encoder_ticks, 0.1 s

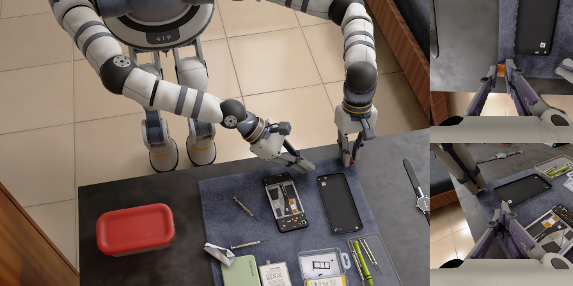R joints 114 -17 72 55 75 22 29, 528 291 29, 42 72 -56, 87 -50 0, 0. L joints 101 64 113 85 77 86 21, 519 409 28, 27 1 -96, 3 -100 0, 17. Torso joints 358. Camera 1072 2 1035, -54 7 -84, 17 98 -3
3350,1858,2871,2673,2903,2293,2374,0,3198,2775,3338,3020,2925,3022,2291,17,358

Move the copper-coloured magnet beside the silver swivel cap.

3342,1852,2869,2660,2921,2299,2354,0,3209,2779,3341,2995,2937,3030,2239,0,358
